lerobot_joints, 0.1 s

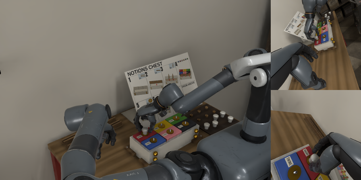R joints 98 57 -103 120 56 -42 68, 552 5 119, 1 -1 -100, 83 56 0, 29, tips 16 24 124, 26 69 125, 6 70 125, -13 41 63. L joints 90 116 -83 136 125 -50 -28, 438 260 209, 1 0 -100, -52 85 0, 66, tips 17 -6 124, 27 -88 125, 6 -88 125, -13 -40 67. Torso joints 591. Base. Camera -333 623 936, 73 -47 -50, -54 -84 0
{"right_j1.pos": 97.5, "right_j2.pos": 57.2, "right_j3.pos": -102.7, "right_j4.pos": 119.8, "right_j5.pos": 55.5, "right_j6.pos": -42.4, "right_j7.pos": 68.4, "right_grip.pos": 30, "right_thumb_x.pos": 16.1, "right_thumb_y.pos": 24.3, "right_thumb_z.pos": 123.9, "right_index_x.pos": 25.6, "right_index_y.pos": 69.4, "right_index_z.pos": 124.9, "right_middle_x.pos": 5.6, "right_middle_y.pos": 69.6, "right_middle_z.pos": 124.8, "right_ring_x.pos": -13.3, "right_ring_y.pos": 41.0, "right_ring_z.pos": 62.8, "left_j1.pos": 90.4, "left_j2.pos": 116.3, "left_j3.pos": -83.2, "left_j4.pos": 136.1, "left_j5.pos": 125.1, "left_j6.pos": -50.4, "left_j7.pos": -28.0, "left_grip.pos": 68, "left_thumb_x.pos": 16.6, "left_thumb_y.pos": -5.7, "left_thumb_z.pos": 123.8, "left_index_x.pos": 27.3, "left_index_y.pos": -87.8, "left_index_z.pos": 125.0, "left_middle_x.pos": 5.6, "left_middle_y.pos": -87.6, "left_middle_z.pos": 124.5, "left_ring_x.pos": -13.1, "left_ring_y.pos": -40.3, "left_ring_z.pos": 66.5, "t1.pos": 590.8, "forward.pos": 0.0, "left.pos": 0.0, "turn_left.pos": 0.0}

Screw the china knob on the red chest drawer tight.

{"right_j1.pos": 97.4, "right_j2.pos": 57.4, "right_j3.pos": -102.6, "right_j4.pos": 119.5, "right_j5.pos": 56.0, "right_j6.pos": -41.6, "right_j7.pos": 67.3, "right_grip.pos": 30, "right_thumb_x.pos": 16.2, "right_thumb_y.pos": 24.4, "right_thumb_z.pos": 123.9, "right_index_x.pos": 25.6, "right_index_y.pos": 69.2, "right_index_z.pos": 125.1, "right_middle_x.pos": 5.6, "right_middle_y.pos": 69.1, "right_middle_z.pos": 124.7, "right_ring_x.pos": -13.3, "right_ring_y.pos": 40.4, "right_ring_z.pos": 66.5, "left_j1.pos": 90.4, "left_j2.pos": 116.2, "left_j3.pos": -83.2, "left_j4.pos": 136.1, "left_j5.pos": 125.1, "left_j6.pos": -50.4, "left_j7.pos": -28.0, "left_grip.pos": 69, "left_thumb_x.pos": 16.8, "left_thumb_y.pos": -5.7, "left_thumb_z.pos": 123.8, "left_index_x.pos": 27.8, "left_index_y.pos": -88.4, "left_index_z.pos": 125.0, "left_middle_x.pos": 5.6, "left_middle_y.pos": -87.6, "left_middle_z.pos": 124.5, "left_ring_x.pos": -13.2, "left_ring_y.pos": -40.3, "left_ring_z.pos": 66.6, "t1.pos": 590.7, "forward.pos": 0.0, "left.pos": 0.0, "turn_left.pos": 0.0}
